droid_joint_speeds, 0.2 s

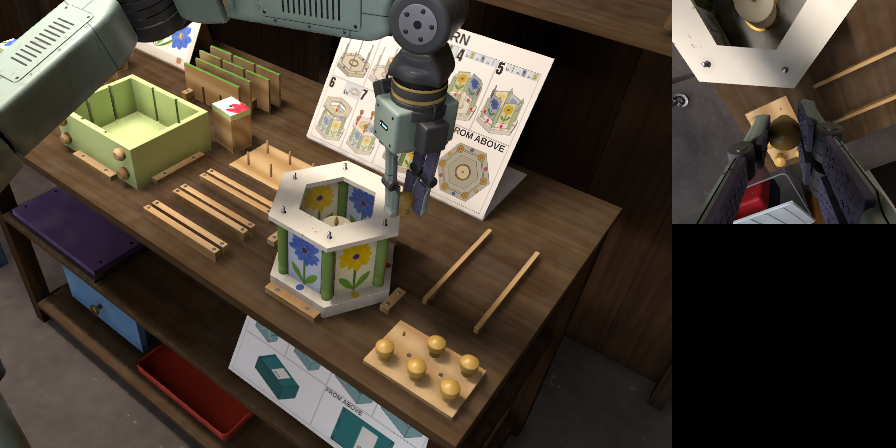R joints 14 111 87 87 69 93 -142, 502 -473 216, 0 -1 -100, 65 -76 0, 23. Torso joints 618. Camera -140 -526 701, 75 17 -64, 25 -97 4

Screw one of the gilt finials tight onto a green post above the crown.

[-0.22, 0.04, 0.09, 0.04, -0.05, -0.07, -0.79, 1.00, 0.001]
